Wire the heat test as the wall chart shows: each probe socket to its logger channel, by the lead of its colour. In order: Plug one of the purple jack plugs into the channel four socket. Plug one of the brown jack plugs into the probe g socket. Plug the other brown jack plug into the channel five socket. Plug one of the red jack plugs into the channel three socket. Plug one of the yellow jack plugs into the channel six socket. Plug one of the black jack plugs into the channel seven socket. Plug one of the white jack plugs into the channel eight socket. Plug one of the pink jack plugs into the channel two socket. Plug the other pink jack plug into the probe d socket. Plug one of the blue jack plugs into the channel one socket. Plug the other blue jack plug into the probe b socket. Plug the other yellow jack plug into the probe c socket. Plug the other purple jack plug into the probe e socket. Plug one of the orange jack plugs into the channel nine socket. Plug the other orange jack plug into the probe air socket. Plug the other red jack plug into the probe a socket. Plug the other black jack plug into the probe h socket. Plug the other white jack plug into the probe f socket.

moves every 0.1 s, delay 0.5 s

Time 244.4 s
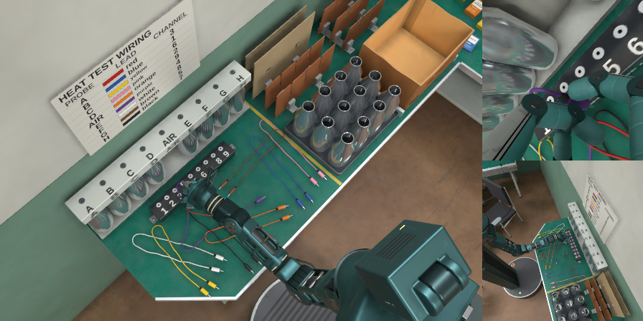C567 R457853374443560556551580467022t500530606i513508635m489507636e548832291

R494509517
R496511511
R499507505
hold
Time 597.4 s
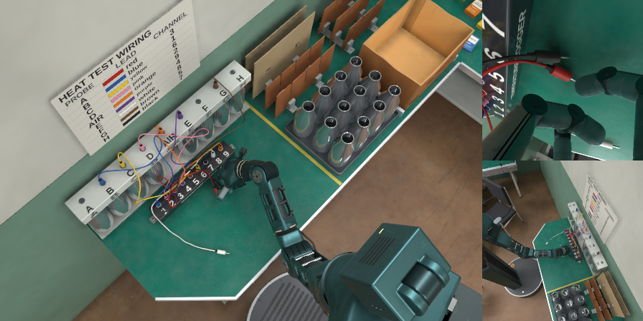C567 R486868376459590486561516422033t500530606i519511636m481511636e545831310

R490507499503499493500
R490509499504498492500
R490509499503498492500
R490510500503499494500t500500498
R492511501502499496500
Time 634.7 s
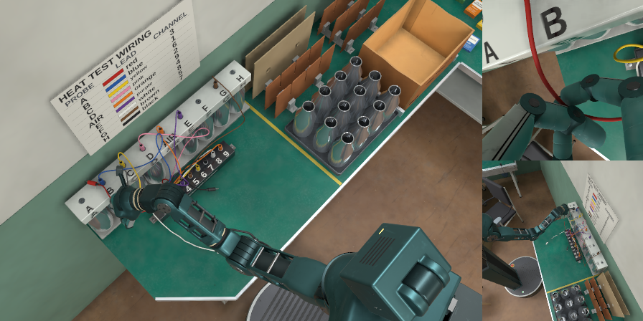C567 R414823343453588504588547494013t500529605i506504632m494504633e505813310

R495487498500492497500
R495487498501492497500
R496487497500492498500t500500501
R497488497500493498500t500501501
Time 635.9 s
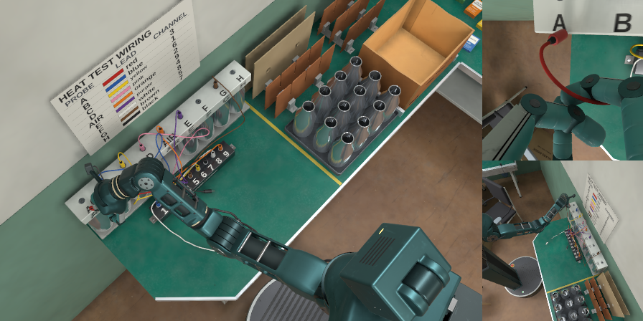C567 R411805337465593490589536528013t500529606i506504632m494504633e493794318

R504497495501493497500t500501501
R504497494501493498500
R504497494501493498500t500501502
R505497495501493497500
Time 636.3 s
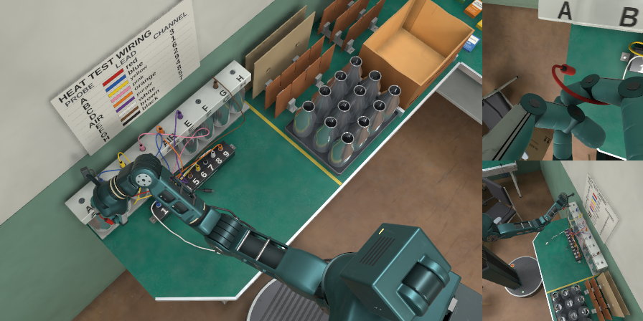C567 R413804335469594488587533536013t500529604i506504632m494504633e492791319

R504497495501494497500
R503498496501495498500t500499498
R502498497
R501499499500499499500
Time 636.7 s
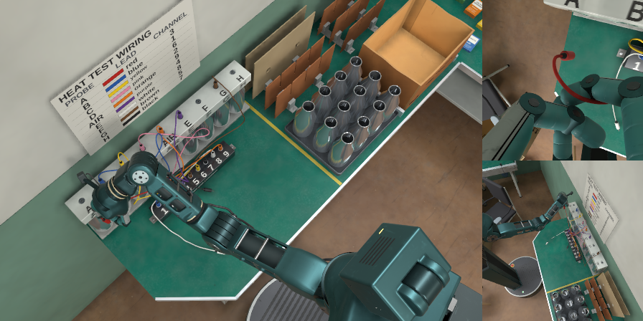C567 R415803332474596487584529546013t500529605i506504632m494504633e491789319

hold
hold
Rt500500501
Rt500501501
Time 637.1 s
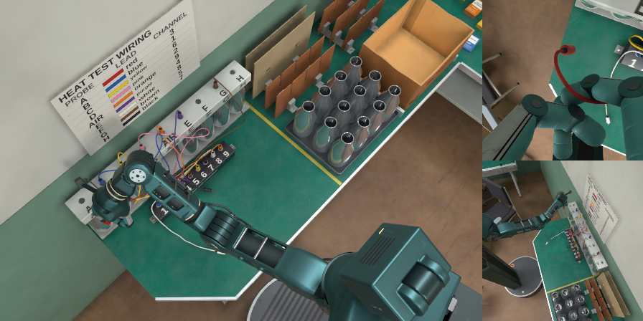C567 R416802331478597486581526553013t500529605i506504632m494504633e490787319

Rt500501502
hold
R502501498
R508508494500499501500t500499498
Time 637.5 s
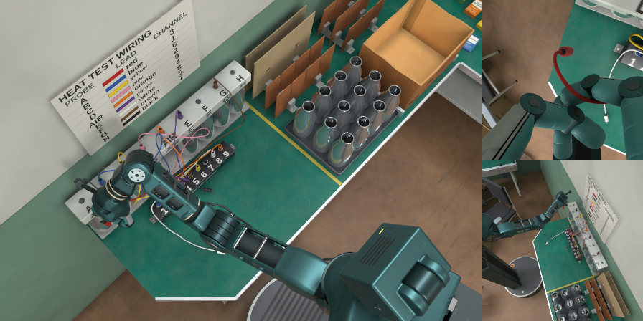C567 R417802331479597486580525554013t500529604i506504632m494504633e490786319

R516515490499497502500
R524523486498496502500
R530529483498496502500
R532532483498496502500
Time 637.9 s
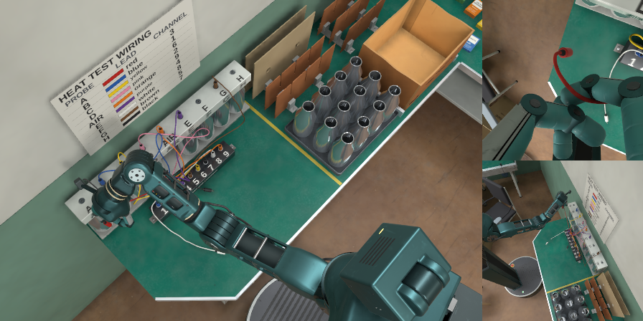C567 R417802330479597486581525554013t500530606i506504632m494504633e490787319

R533534483498495501500t500500501
R533535483499495501500t500501501
R532535485499496501500t500501502
R532536487499496500500
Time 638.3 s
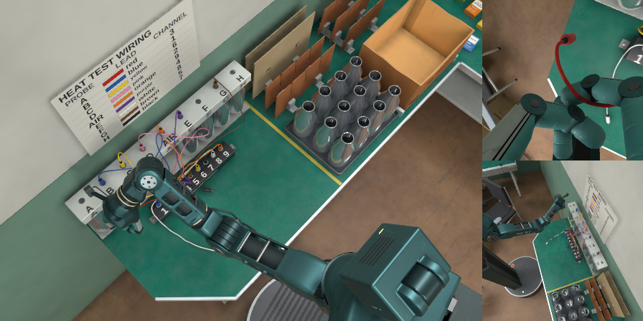C567 R425810325477596483577529557013t500529604i506504632m494504633e498802316

R532536488499496499500
R530536489500496499500t500499498
R526536491500497499500
R520533492500497498500
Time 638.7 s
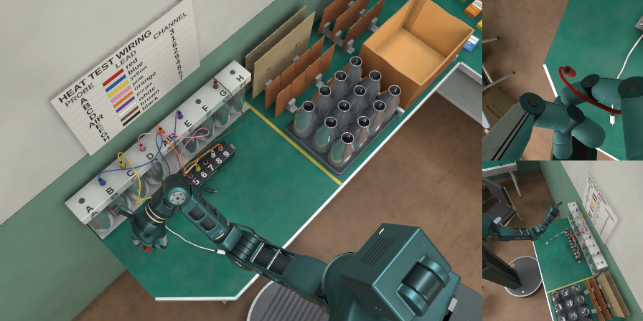C567 R441827317475595480572532561013t500529605i506504632m494504633e511818309

R514529494501497498500
R509524496502498498500
R506518498501498499500t500500501
R503509499t500501501
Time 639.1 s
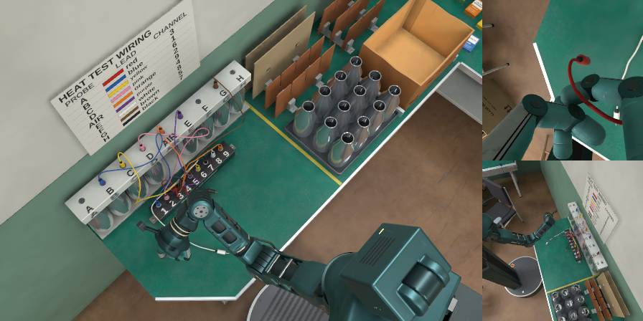C567 R453841312476595479569532565013t500529605i506504632m494504633e525828302

Rt500501502
hold
hold
Rt500499498
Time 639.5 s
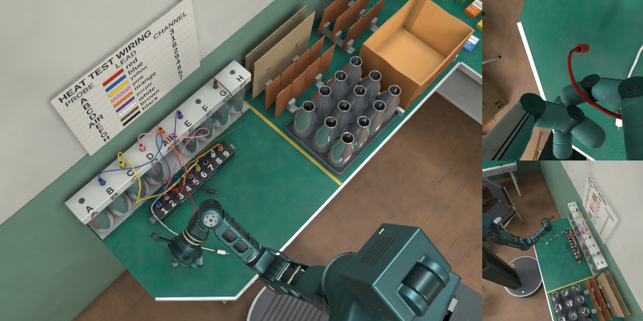C567 R459853310479596479567529568013t500529604i506504632m494504633e530832298

hold
hold
R498504507502498498500
R495508514504495496500
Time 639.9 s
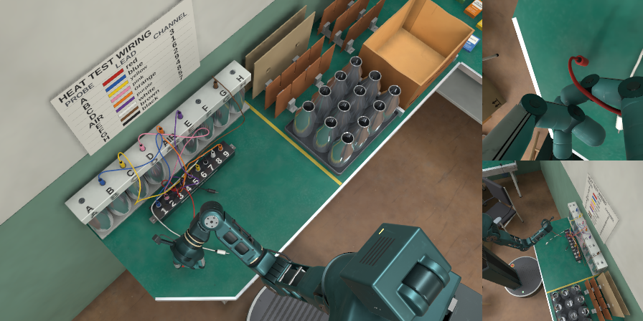C567 R459854310479596479567529568013t500529606i506504632m494504633e531832298

R494510517505494496500
R493511518505494496500t500501501
R494511516505493496500t500501502
R494510514506493496500t500501502
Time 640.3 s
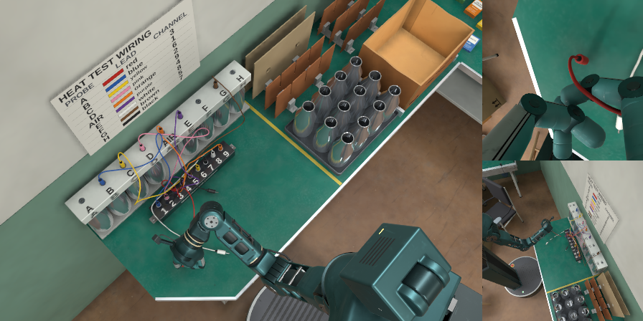C567 R459854310480596479567529569013t500529604i506504632m494504633e530831299

R494509512506494496500
R494509512506494496500t500499498
R495509512506494496500
R495509512506494496500
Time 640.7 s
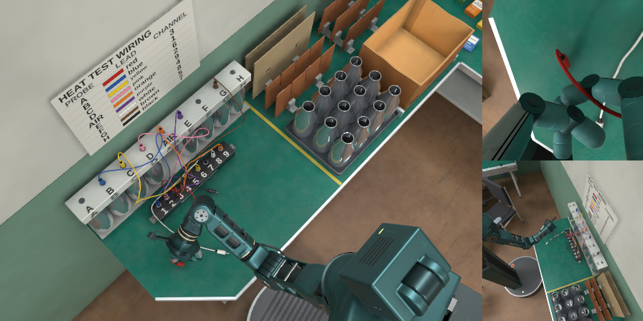C567 R457859318488598485561520576013t500529605i506504632m494504633e523827303

R495509511506494497500
R494508510506494497500
R494507509506494497500t500501501
R494505509506494497500
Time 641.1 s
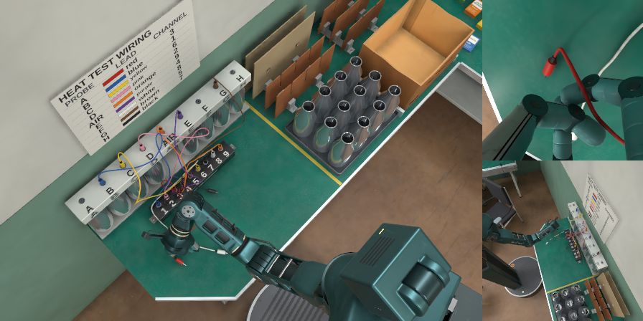C567 R454864324495600492554509584013t500529605i506504632m494504633e518824306

R494505508506495498500t500501502
R494504507506495498500
R495504507505495498500
R496503506504496498500t500499498
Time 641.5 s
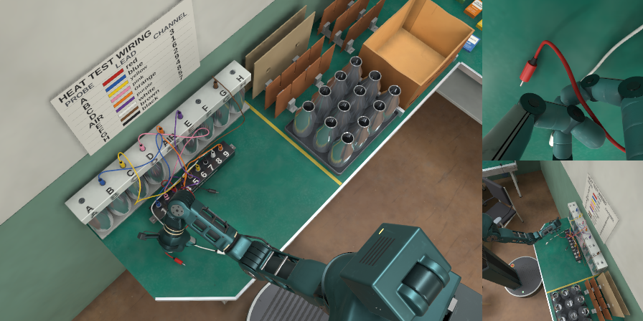C567 R452867329501600501546499589013t500529604i506504632m494504633e513820307

R498502503503498499500
hold
R500500500
hold
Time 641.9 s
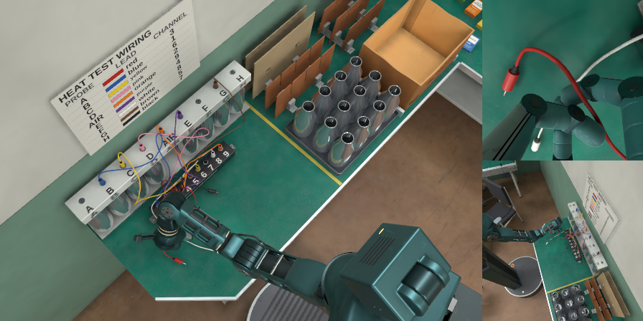C567 R450870332504599510539489592013t500530606i506504632m494504633e509817308

Rt500490514i501501504m499501504
Rt500463531i506504504m494503504
Rt500454529i511506503m489506503
Rt500459518i514508501m486508501
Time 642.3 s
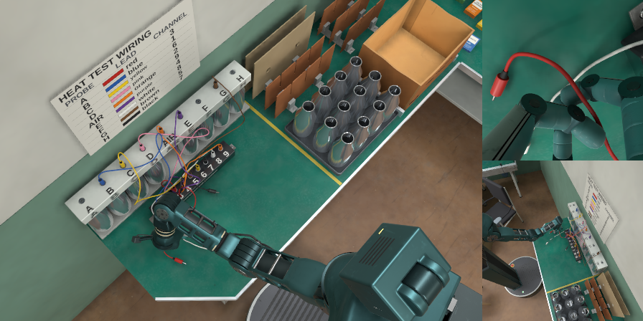C567 R449870334505599514536485592013t500529604i506504632m494504633e508816308

Rt500470508i515508499m485509499
Rt500483503i511507500
Rm493504500
hold
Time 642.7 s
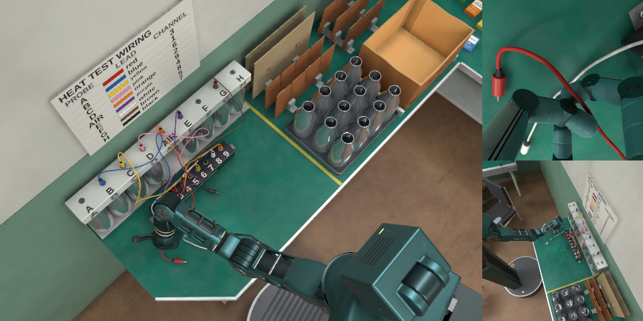C567 R449870334505599514536485592004t500509624i510506636m490506636e508816308

Rt500499499
R500499500
hold
hold
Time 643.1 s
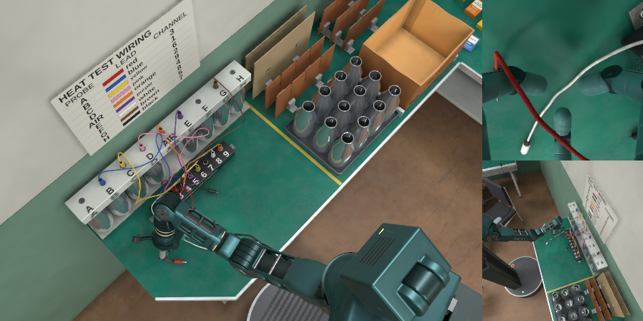C567 R449870334505599514536485592042t500471637i525515636m475515636e508816308

R499499500
R499498500
R500498500
R500498500
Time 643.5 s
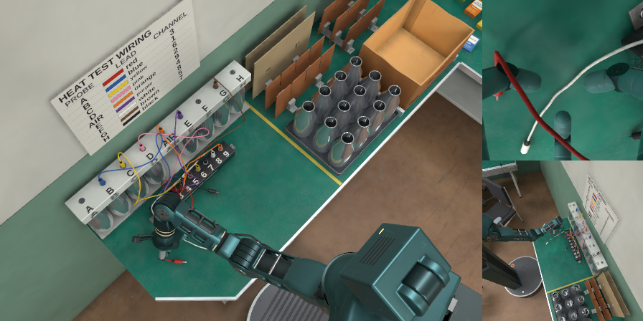C567 R449870334505599513536486592046t500469637i527516636m473516636e508816308

R500496500
R501488498499500500500
R501480495498501501500
R501478493496503502500
R502479491494505502500
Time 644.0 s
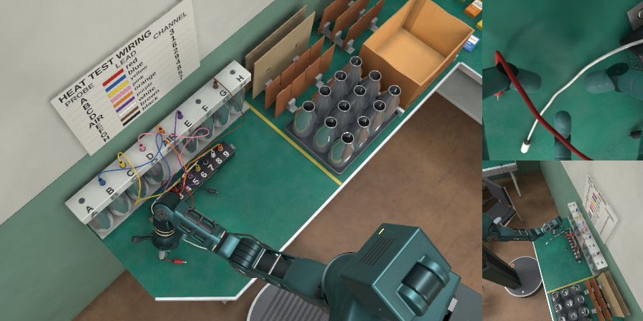C567 R449870334505599514536486592046t500469637i527516636m473516636e508816308

R502481491492507503500
R501484491491507504500
R501487493493506503500
R501490494495504502500
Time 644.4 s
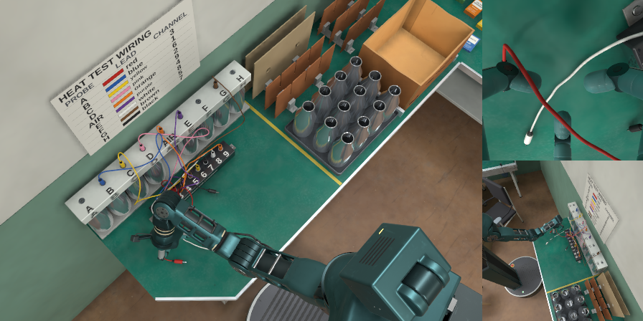C567 R449863332504599511537488592046t500469637i527516636m473516636e508816308

R500495497497502501500
R500499499
hold
hold
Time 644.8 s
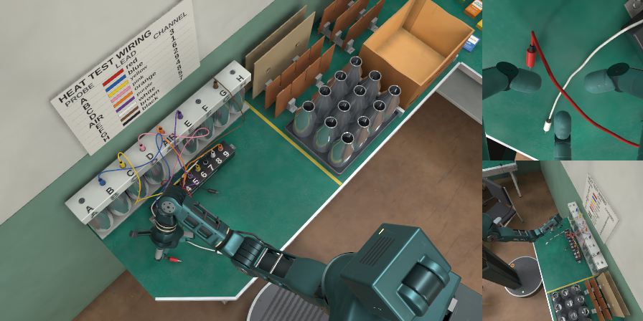C567 R449855328499600500546501589046t500469637i527516636m473516636e510817309

R499502499501505499500t500502500i497499500m503498500
R498504498502510496500t500507500i493496500m508496500
R497505496502513495500t500501499i497498499m503498499
R497506495503515494500t500506497i490494495m509495495
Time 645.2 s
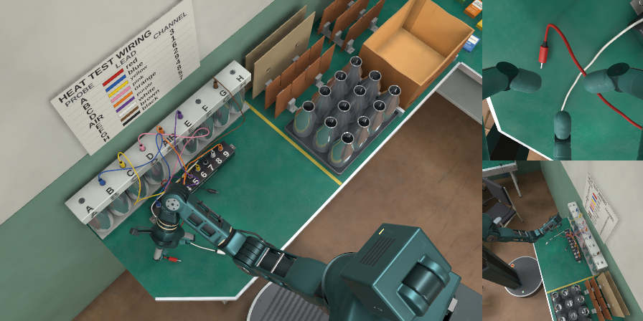C567 R449853327498600496549504587046t500469637i527516636m473516636e511818309

R497507496503515494500t500503500i497499500m503498500
R497507496503515494500i497498502
R498506496503515494500t500502502i500500503m500500503
R498506496503514494500t500501499i498499499m502499499
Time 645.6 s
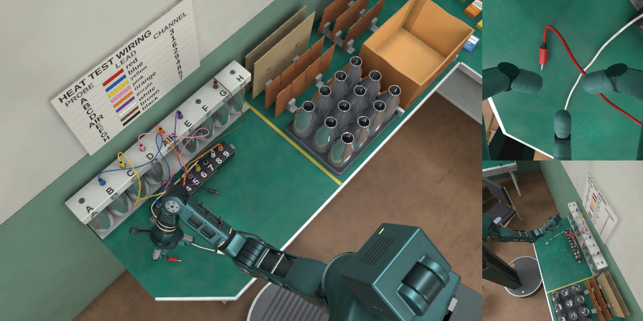C567 R449855326502600498557501582037t500473637i523513636m477513636e510818308

R497507496504514494500t500508495i489494493m511494493
R497507497504515494500t500501499i498499499m502499499
R498506497503515494500t500505498i494497497m506497497
R498506496503515494500t500498503i506503504m494503504
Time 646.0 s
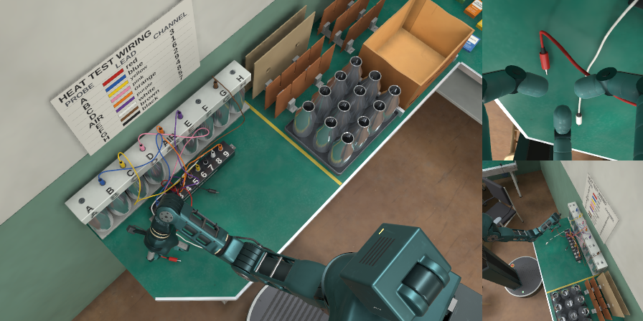C567 R448857324511599501574491566029t500476636i519511636m481511636e509819304

R497506496503515494500
R497506497503514494500
R498506496504514494500
R498507496504515494500
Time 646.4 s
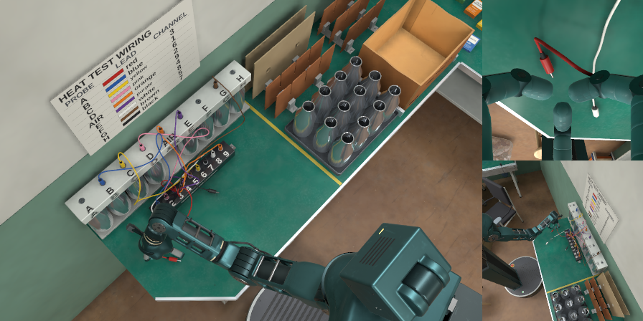C567 R447860323521598502586480547017t500480634i513508633m487508633e507818302

R498506497503515495500
R498506497503515495500
R498507497503514494500
R498506497503514494500
